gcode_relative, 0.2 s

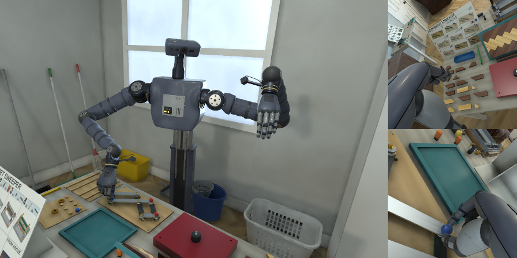R 442 -185 48, 0 0 -100, 98 21 0, 6, tips 15 31 124, 16 61 125, 6 44 64, -10 43 57, -22 42 51. L 408 454 470, 0 0 -100, -100 0 0, 96, tips 15 12 123, 21 -106 124, 4 -106 125, -13 -107 122, -28 -104 102. Base. Camera 1260 415 718, -92 -24 -30, -27 96 6

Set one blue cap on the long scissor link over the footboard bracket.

T1 G91 G1 X0.0 Y0.4 Z-1.1 A0.0 B0.0 C0.0 S9.0
T1 M100 (thumb) 0.0 -3.8 0.4
T1 M100 (index) 0.0 3.5 0.4
